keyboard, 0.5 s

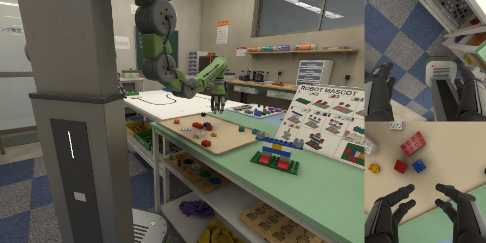R 207 270 1094, 0 100 -2, -7 2 100, 42, tips 19 -29 147, 18 29 147, -18 29 147, -18 -29 146. L -426 213 1183, 0 100 0, 96 0 -27, 126, tips 18 74 147, 18 -74 147, -18 -74 147, -18 74 147. Base. Camera 369, 0 30 95, 100 -1 0

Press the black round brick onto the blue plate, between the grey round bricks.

R> a32 f18 w127 q13
